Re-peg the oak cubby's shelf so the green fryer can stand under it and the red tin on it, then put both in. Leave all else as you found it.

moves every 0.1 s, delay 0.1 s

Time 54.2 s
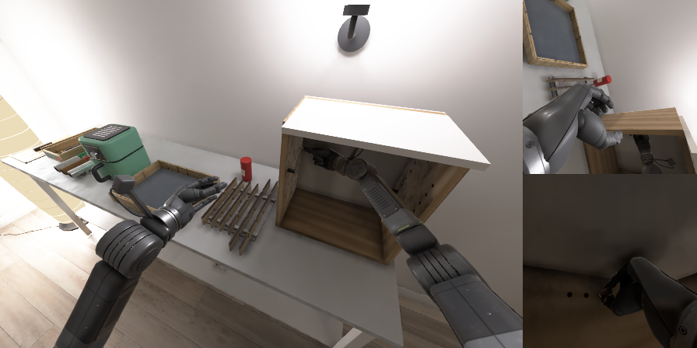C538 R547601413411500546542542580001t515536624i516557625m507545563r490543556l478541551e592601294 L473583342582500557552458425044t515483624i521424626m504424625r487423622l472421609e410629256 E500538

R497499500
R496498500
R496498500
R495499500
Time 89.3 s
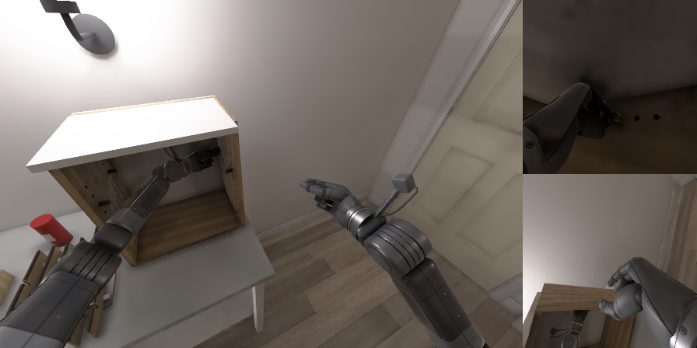C539 R531583342418500557552542574016t515525624i515569625m506543574r490541566l479539559e599625256 L459604415588501548543456421000t509447616i519459620m507455563r490457556l478458551e412601295 E500538

L499498499t504524505i500475507m500501506r500502505l500501505
L499498499t503527505i499471507m500501509r500502508l500502505
Li498468507m500501507r500501507l500501503
Lt501511502i497477502l500500502
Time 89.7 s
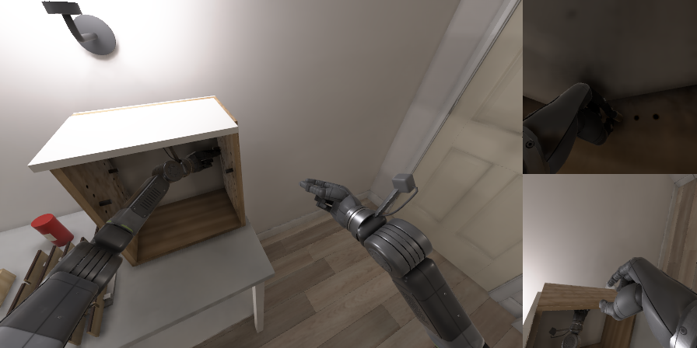C538 R531582342418500557552542574016t515525624i515569625m506543574r490541566l479539559e599625256 L458603415588500548543457421000t511465620i519444625m507456569r490459561l478460555e412601296 E500538

L497503498t501503501i497486499r500500502l501500502
L491502495t502500502i497493498
L482502491i499503499
L475500487i500508500l500500501
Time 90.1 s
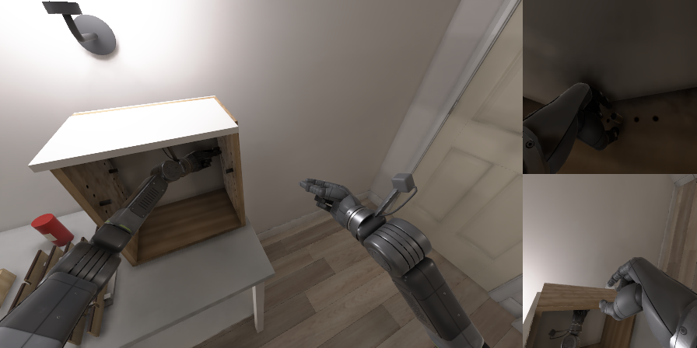C538 R531583342418500557552543574016t515525624i515569625m506543574r490541566l479539559e599625256 L456604415588500548543457421022t513476622i515421626m507457574r490460566l479460558e411601295 E500538

L479500489i501509500
L489500494t501499500
Ll500501501
L501499499t501499501i499502500
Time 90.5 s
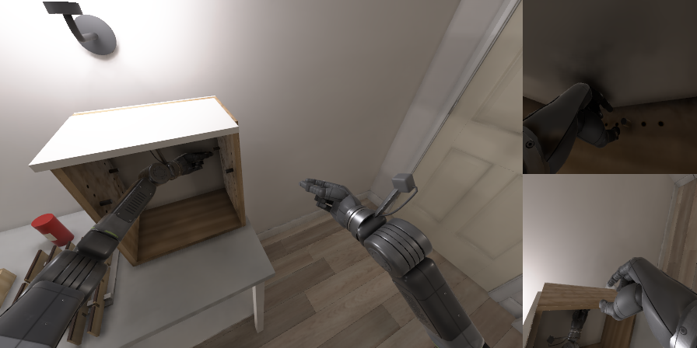C538 R531582342418500557552542574016t515525624i515569625m506543574r490541566l479539559e599625257 L449604412588500548543457421017t514476624i516430626m507457574r490460566l478460559e407602292 E500538

hold
hold
L500494498t501498500i500505499
L500490497t501495500i501507500
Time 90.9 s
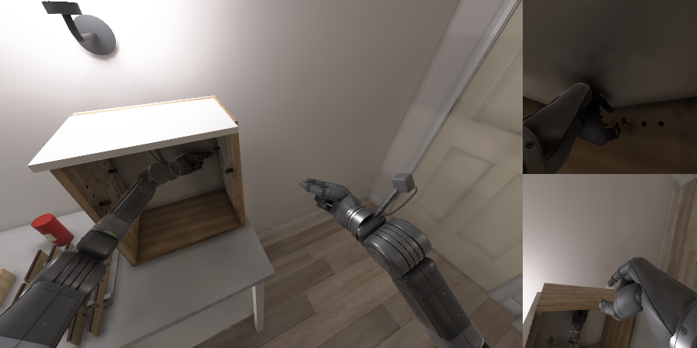C538 R531583342418500557552543574016t515525624i515569625m506543574r490541566l479539559e599625256 L449604411588501548543457421016t514475624i515432626m507457574r490460566l478461560e406602291 E500538

L501488497
L502490497t500495500i500505500
L501493498t500496500i500507500
L501496499t500496500
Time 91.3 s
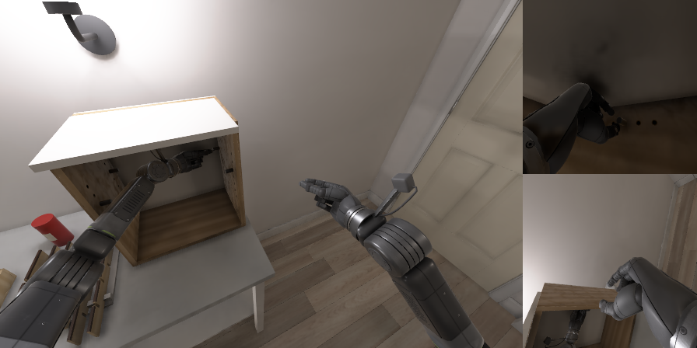C538 R531583342418500557552542574016t515525624i515569625m506543574r490541566l479539559e599625256 L449601411588501548543457421007t515470624i516438626m507457574r490460566l478461560e405601291 E500538

L504498501t500495500i501507500
L508498502t500495500i501507499
L511498503t500495500
L512499503t500495500
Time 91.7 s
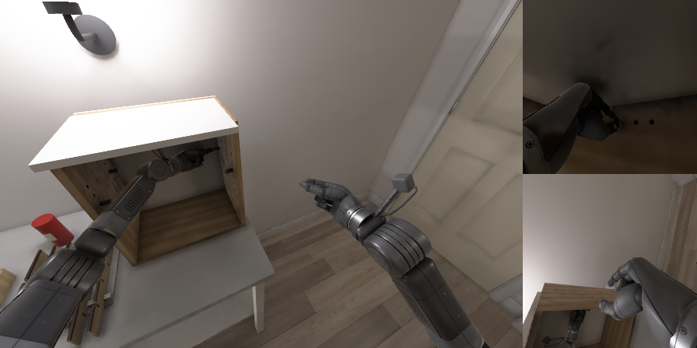C538 R531583342418500557552542574016t515525624i515569625m506543574r490541566l479539559e599625256 L451600411588501548543457421000t515464625i516446626m507457574r490460566l478461560e406601292 E500538

L514499503t500495500i500499500
L518498504t500494498i501505499
L521498505t501490496i502511496m500500498r500500498l501499498
L523498505t501496498i502510497m500500497r500500497
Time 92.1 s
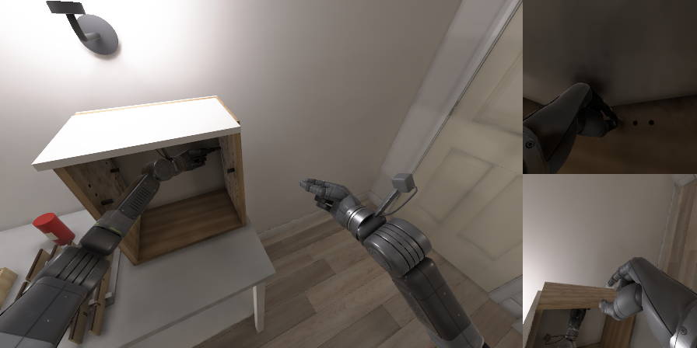C538 R531582342418500557552542574016t515525624i515569625m506543574r490541566l479539559e600625257 L453600413587500549544457421000t515460625i516447626m507457574r490460566l478461560e409601294 E500538

L525498505t500495498i501508497l501499498
L527498505m500500498r500499498l500500498
L527498505
hold
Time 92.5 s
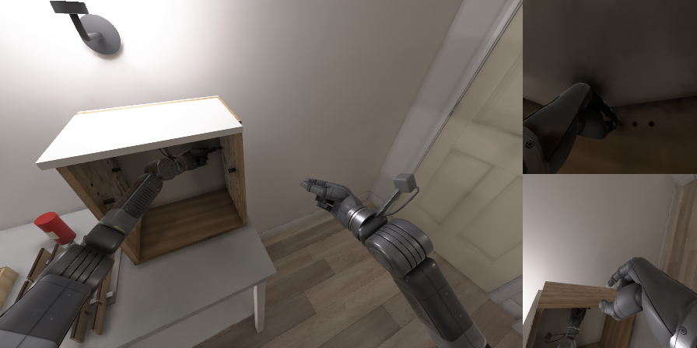C538 R532582342418500557552542574016t515525624i515569625m506543574r490541566l479539559e602625257 L455600414587501549545457422000t515461624i517448626m507457571r490460563l479460557e412601295 E500538

hold
hold
hold
hold
hold
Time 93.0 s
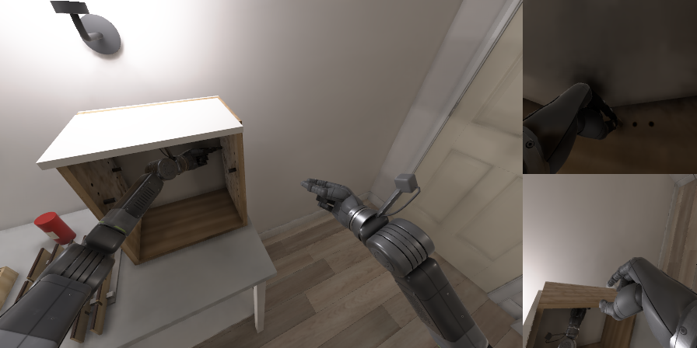C538 R532582342418500557552542575016t515525624i515569625m506543574r490541566l479539559e602625257 L455600414587501550545457422000t515461624i517448626m507457570r490459562l479461556e412601295 E500538

hold
L527498504
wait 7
L528499503
L528499502
L528499502
L524498502
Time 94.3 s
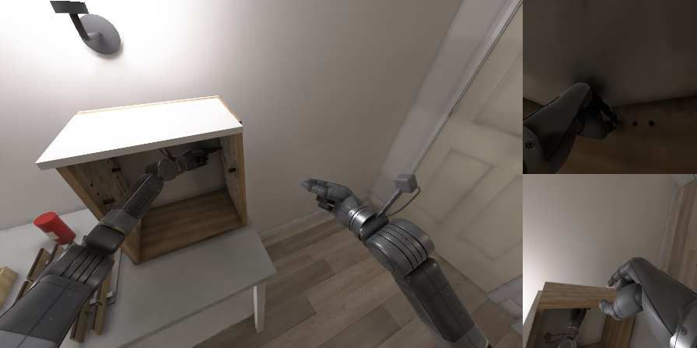C538 R532582342418500557552542574016t515525624i515569625m506543574r490541566l479539559e602625256 L456601414587501549545457422000t515462624i517449625m507457570r490459562l479461556e412601295 E500538

Lt501493498
hold
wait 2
L512498499t501497499i501503499
L501499495t500501500i500499500
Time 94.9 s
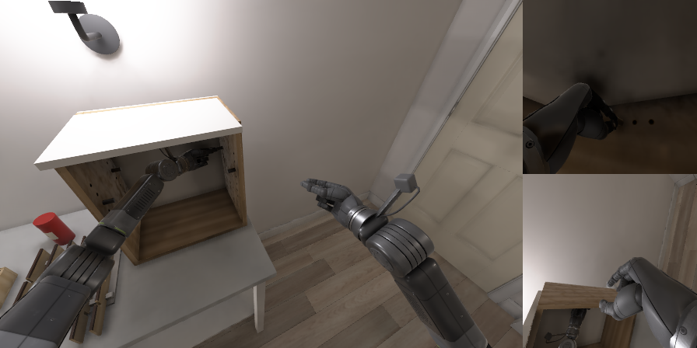C538 R532582342418500557552542574016t515525624i515569625m506543574r490541566l479539559e602625256 L455601414587501550545457422000t515462624i517449625m507457570r490459562l479461556e412601294 E500538

L494499491
L491499484t500503500i500499499
L497500471t500503500i500500499
L506499459t500505500i499496499m500500501r500500501l500500501
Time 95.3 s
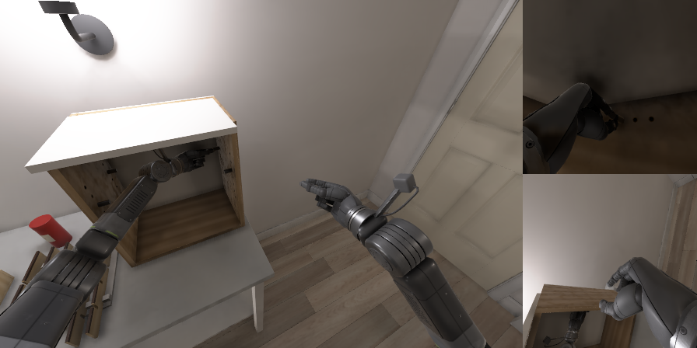C539 R531583342418500557552543574016t515525624i515569625m506543574r490541566l479539559e599625256 L451601410588501548544457421000t515463624i517446626m507457570r490459562l479461556e405602290 E500538

L515499451t500510500i498489500m500500502r500500502l500500502
L520498449t500511501i498486501
L522499448t500507501m500500502r500500502l500500502
L523499448t500503500m500500502
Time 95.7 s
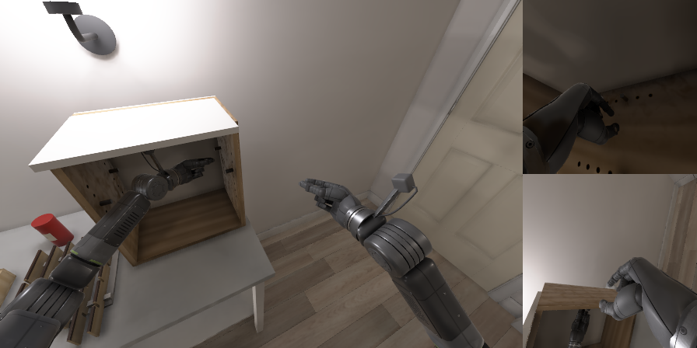C538 R531582342418500557552542574016t515525624i515569625m506543574r490541566l479539559e599625257 L455601393588501548544457421010t515472624i515437625m507457572r490459564l478461558e399609279 E500538

L522499448i500498500r500501501
L522498449r500501501e500518468
L520495449500500500500e501517469
L518491449501499500500e502515471
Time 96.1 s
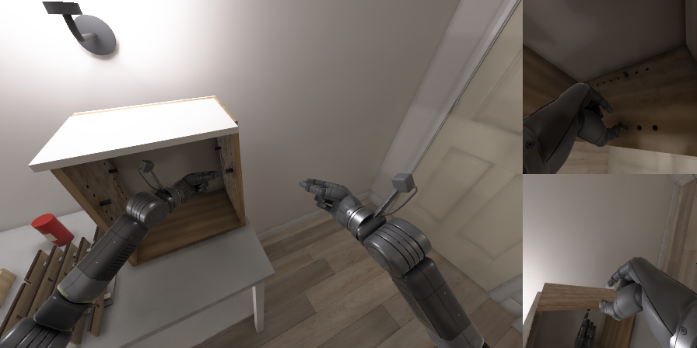C538 R531583342418500557552542574016t515525624i515569625m506543574r490541566l479539559e599625257 L464601373588501548544457421015t515475624i515432626m507457574r490460566l478461559e398618265 E500538

L514482452501498500500
L510473454501497500500
L506468460501496500500
L504468465500495500500
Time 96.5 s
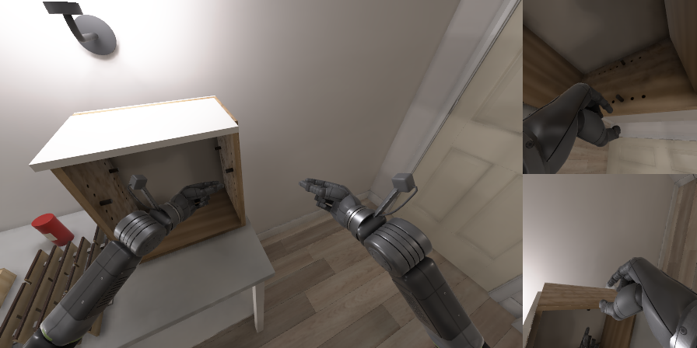C538 R531582342418500557552542574016t515525624i515569625m506543574r490541566l479539559e599625257 L469594353586500551546458422016t515475624i515432626m507457574r490460566l478461559e399623255 E500538

L503474473500496500500
L502481481
L502490491
L501495497500500500500
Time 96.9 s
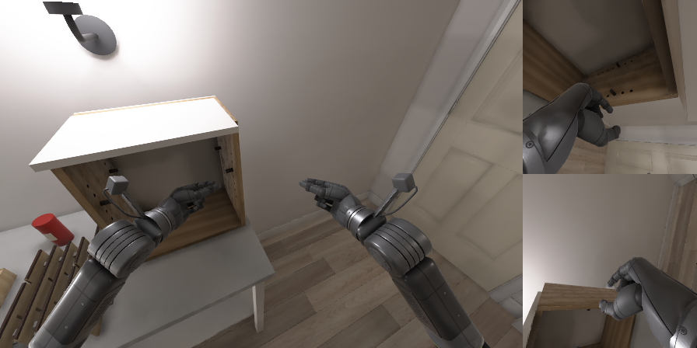C538 R531582342418500557552542574016t515525624i515569625m506543574r490541566l479539559e599625257 L470584342583500555550458425016t515475624i515432626m507457574r490460566l478461559e401625255 E500538

hold
hold
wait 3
L500500502
hold
